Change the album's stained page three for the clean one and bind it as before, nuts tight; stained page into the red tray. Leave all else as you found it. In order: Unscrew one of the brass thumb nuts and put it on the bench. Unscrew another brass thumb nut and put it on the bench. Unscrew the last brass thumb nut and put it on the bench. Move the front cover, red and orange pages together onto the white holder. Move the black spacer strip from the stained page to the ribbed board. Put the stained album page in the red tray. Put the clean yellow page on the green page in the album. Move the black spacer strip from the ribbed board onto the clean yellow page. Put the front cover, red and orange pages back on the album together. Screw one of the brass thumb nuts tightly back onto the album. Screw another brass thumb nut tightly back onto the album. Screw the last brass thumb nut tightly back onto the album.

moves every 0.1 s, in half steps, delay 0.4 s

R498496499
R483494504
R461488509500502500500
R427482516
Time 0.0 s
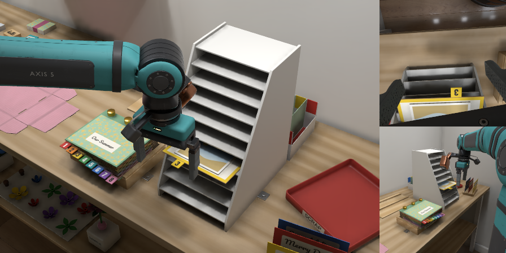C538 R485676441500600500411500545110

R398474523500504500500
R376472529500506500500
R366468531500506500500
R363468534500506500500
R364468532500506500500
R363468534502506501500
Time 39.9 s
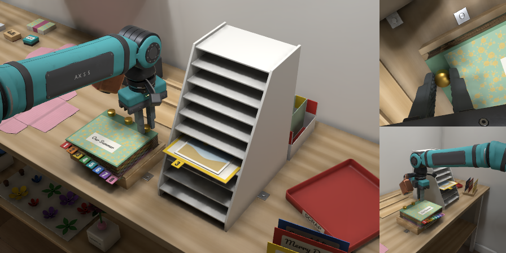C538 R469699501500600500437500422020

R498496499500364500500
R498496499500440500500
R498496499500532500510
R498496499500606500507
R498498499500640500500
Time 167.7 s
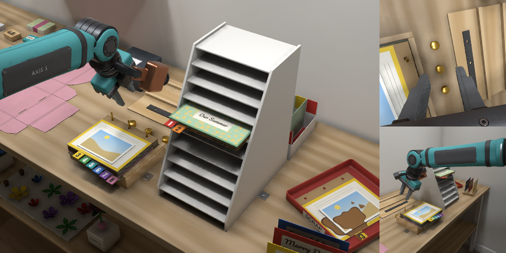C538 R457689525516592535554462576036

R534584543468504514500
R518576523476502511500
R506546507486502507500
hold
hold
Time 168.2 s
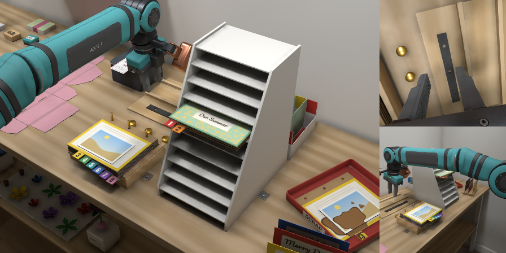C538 R472695544505599512559487580036

hold
hold
R504516495500500500497
R508536492
R511558490
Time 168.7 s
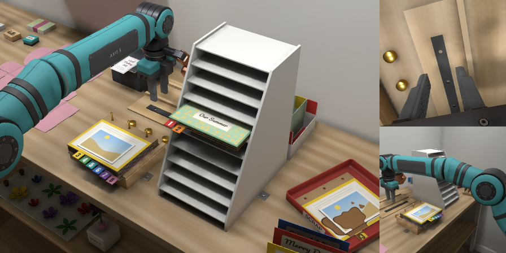C538 R475706547500600500560500580036

R511566490
R508558491
R505544493
R502524496
R498510499
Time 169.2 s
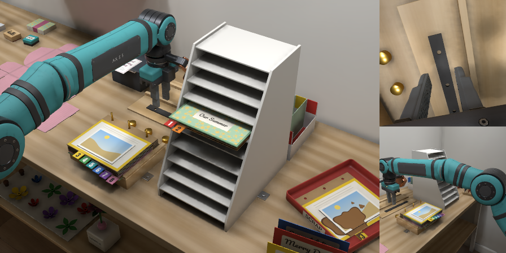C538 R476712546500600500560500580033

hold
R496498498500500500467
hold
hold
hold
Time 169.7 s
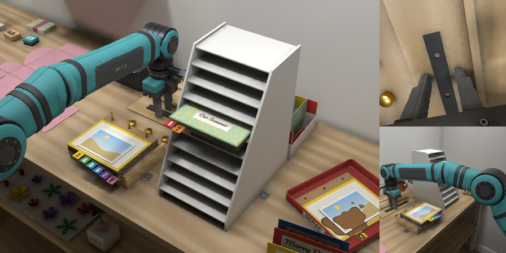C538 R477719545500600500560500580033

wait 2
R500472500
R498444499
R497406497
R491384490
R472386468
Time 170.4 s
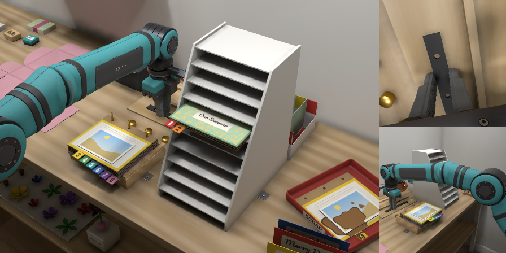C538 R477719545500600500560500580019

R450404444
R427438418
R414466402500498500500
R410490396
R413500399
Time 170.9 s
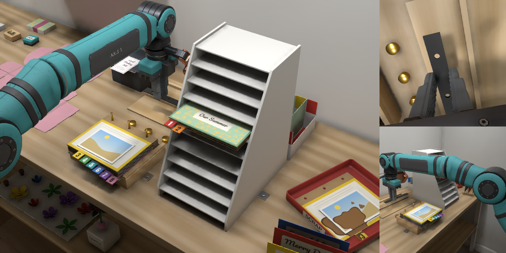C538 R475702543500600500560500580019

R429502417
R448500438
R469500465
hold
hold
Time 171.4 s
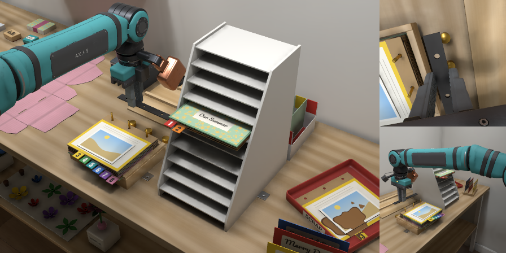C538 R457697523500600500559500580019

hold
hold
R487500484
R480504472
R479510469
R485512478
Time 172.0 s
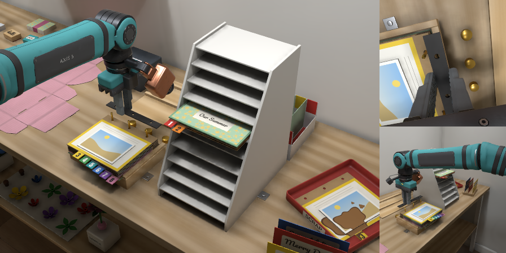C538 R454697518500600500559500580019

R493514491
hold
hold
hold
hold
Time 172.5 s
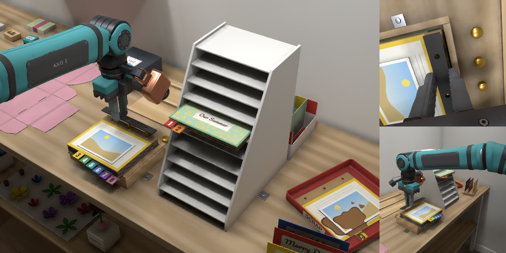C538 R451699514500600500559500580019

R498508499
R498520499
R498528499
R500534500
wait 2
R497500497
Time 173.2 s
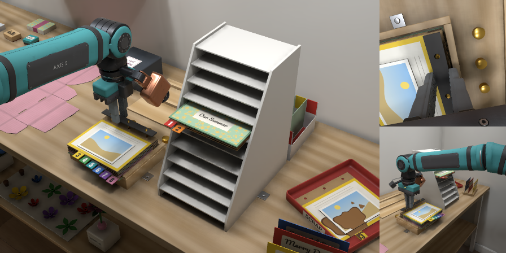C538 R451700514500600500559500580019

hold
hold
hold
R499498497500500500511
hold
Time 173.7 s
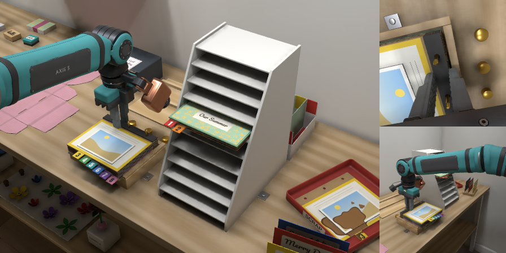C538 R451705514500600500559500580019

hold
hold
R500484500
R500458500
R501422492503500499500
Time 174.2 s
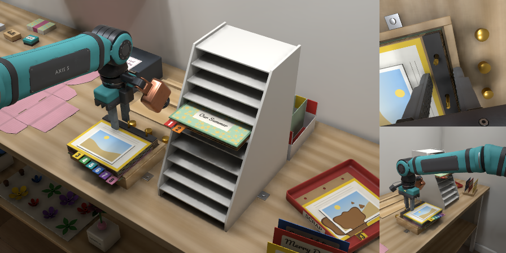C538 R451705514500600500559500580030

R502392475506500496500
R510388448513500490540
R517408411521500483540
R528430386528500480540
R536442372532500477540
R544438373531500479527
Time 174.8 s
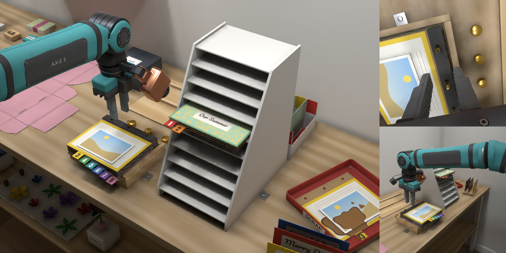C538 R451694513501600501559498580030

R553430379527500479500
R560422387524500480500
R566412393521500481500
R569404401521500483500
R572398409517500486500
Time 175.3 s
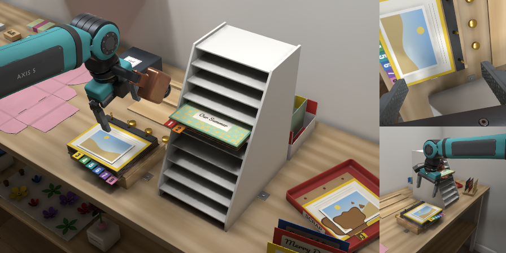C538 R458680491514597520558476578100

R574394419516500487500
R574394425513500490500
R567404435510500491500
R553424449508500492500
R534450467
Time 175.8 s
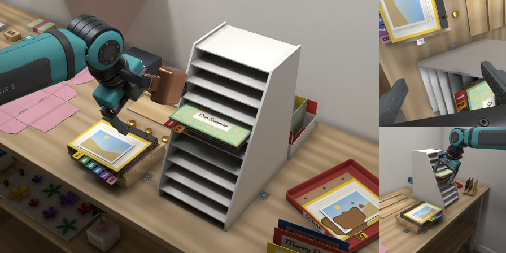C538 R471662471524591534554458573100

R516472483
hold
hold
hold
hold
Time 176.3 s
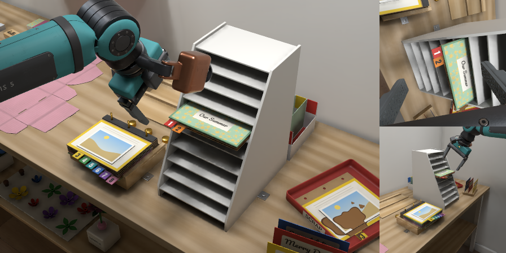C538 R483646460529587540551451571100

hold
hold
R496498500
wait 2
R497500497502504494460
R500504496506508487460
R501512492510514478460
R502516490515518470460
R503520488520520463460
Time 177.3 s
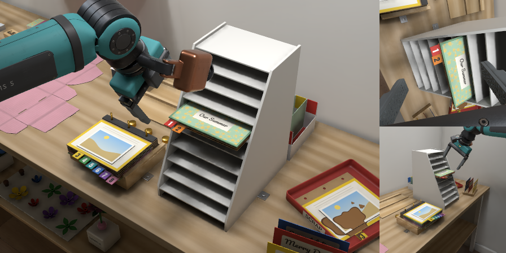C538 R483646460529587540551451570100

R503522488522518459477
R503522488525516458500
R502524490526514459500
R500524489531510459500
R500524489533506460500
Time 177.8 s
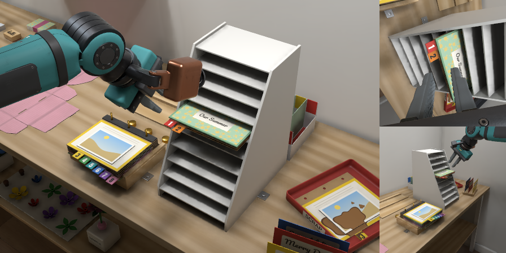C538 R484649458547577543548437561011

R500526489535502461500
R500528491536498463500
R500534496537492466500
R499536497538486468500
R500540500539480471500
